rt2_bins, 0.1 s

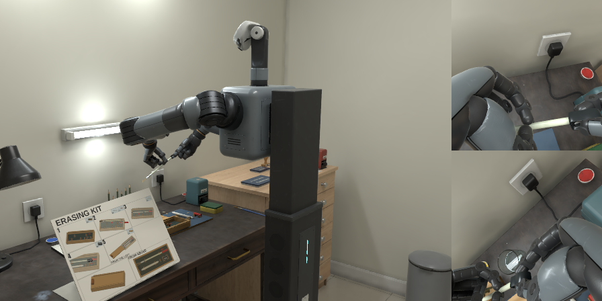R 605 -104 283, 13 88 -46, 55 -44 -70, 0, tips 16 38 122, 24 55 124, 6 45 64, -14 43 56. L 616 -40 245, -34 -58 -74, -90 -3 43, 0, tips 17 -37 108, 24 -51 110, 6 -45 63, -14 -43 56. Base. Camera -901 1300 696, 64 -75 -19, -76 -65 0

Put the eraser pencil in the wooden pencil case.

0 128 129 128 132 166 110 255 129 127 129 128 128 128 128 128 128 128 128 128 128 128 128 128 128 128 255 128 128 128 128 128 128 128 128 128 128 128 128 128 128 128
